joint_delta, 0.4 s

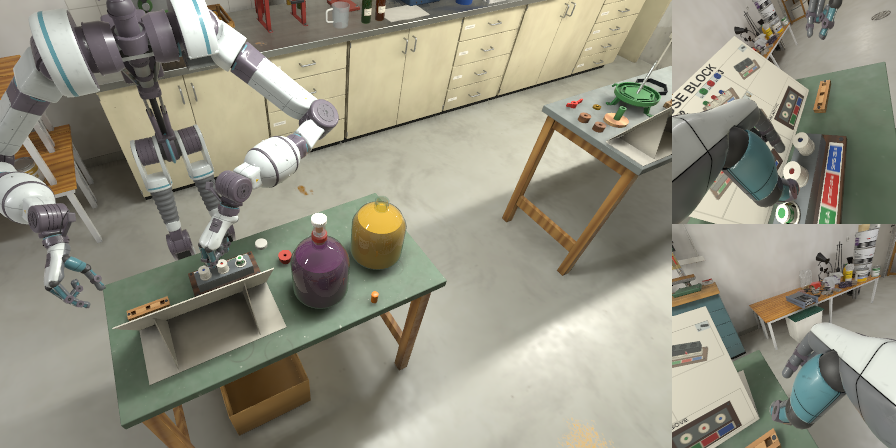R joints -9 47 -2 127 11 -51 96, 543 -345 164, 46 47 -75, 72 -70 0, 24, tips 21 27 153, 22 89 155, 8 54 93. L joints 51 43 -65 116 46 -58 14, 540 25 130, -3 0 -100, -62 78 1, 29, tips 21 -24 153, 22 -92 155, 8 -54 93. Torso joints 549. Base. Camera 1442 -16 1185, -60 31 -74, 45 89 1

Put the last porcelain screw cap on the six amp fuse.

R501499499501498498500501t500499500i500500500m500500500 L422467553557271358794499t500500500i501501500m500500500 B500500500
